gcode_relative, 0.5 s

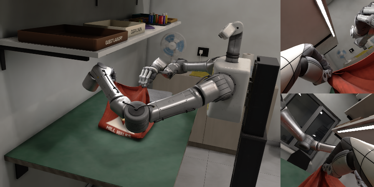R 466 119 268, 5 70 -71, 5 71 71, 0, tips 19 50 132, 18 63 137, 6 54 134, -11 52 131. L 664 113 264, 5 -76 -64, -4 64 -77, 0, tips 19 -52 131, 23 -61 136, 6 -61 136, -11 -54 131. Base. Camera -1 1450 720, 33 -88 -33, -93 -37 6

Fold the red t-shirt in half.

T1 G91 G1 X0.2 Y-33.6 Z-23.8 A-1.8 B0.1 C-0.1 S0.5
T2 G91 G1 X-0.1 Y-33.0 Z-24.7 A7.9 B0.4 C-0.1 S0.0
